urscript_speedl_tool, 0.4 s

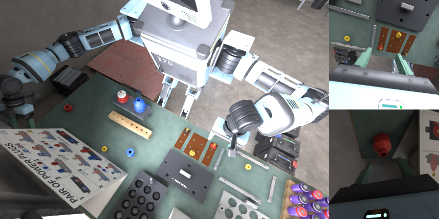R -612 659 300, -8 85 -51, 99 0 -15, 72. L 236 580 219, -1 100 1, -86 -1 51, 68. Base. Camera 754, 3 85 53, 100 -3 0

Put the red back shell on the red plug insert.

speedl(in_tool([0.017, 0.004, 0.025, 0.00, 0.00, 0.00]), a=5) # right
rq_move(88) # right
speedl(in_tool([0.000, 0.000, 0.000, 0.00, 0.00, 0.00]), a=5) # left
rq_move(98) # left
set_base([0.000, 0.000, 0.000])
